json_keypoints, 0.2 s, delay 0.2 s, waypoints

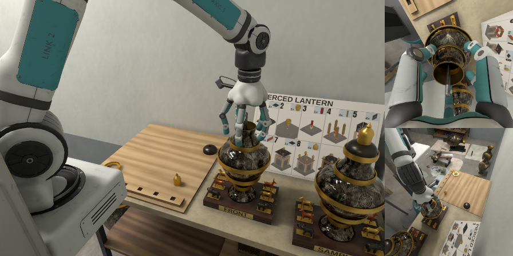R 469 -312 271, -2 1 -100, 24 -97 -1, 86, tips 0 -54 152, 58 -18 152, 30 41 151, -29 40 151, -61 -19 152. Base. Camera -187 -435 641, 80 36 -48, 38 -92 -5
{"arm": {"points": [470.5, -312.8, 391.4, 455.8, -260.6, 271.9, 481.5, -363.6, 271.0], "thumb": [0.0, -53.6, 151.6], "index": [57.9, -18.0, 151.9], "middle": [29.6, 40.7, 151.2], "ring": [-29.1, 39.9, 150.9], "little": [-60.9, -19.1, 151.7]}, "base": [0.0, 0.0, 0.000]}

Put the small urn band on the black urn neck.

{"arm": {"points": [470.9, -312.6, 390.9, 447.4, -225.6, 271.7, 490.6, -398.4, 270.1], "thumb": [0.0, -89.8, 147.2], "index": [109.7, -35.2, 132.0], "middle": [53.1, 72.4, 146.9], "ring": [-52.9, 72.6, 146.8], "little": [-111.9, -36.6, 130.0]}, "base": [-0.5, 0.4, 0.000]}
